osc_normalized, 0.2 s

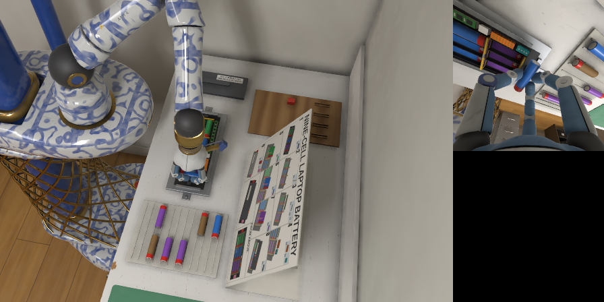R 380 -112 66, -3 -2 -100, -3 -100 2, 14, tips 0 -19 146, 9 9 143, -9 9 143. Base. Camera 566 -728 1213, -8 53 -85, 99 17 2

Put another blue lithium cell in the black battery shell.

[-0.019, 0.165, -0.003, 0.010, -0.005, 0.547, 1.00, 0.000, 0.000, 0.000, 0.000, 0.000, 0.000, 0.000, 0.000, 0.000, 0.000, 0.000, 0.000]
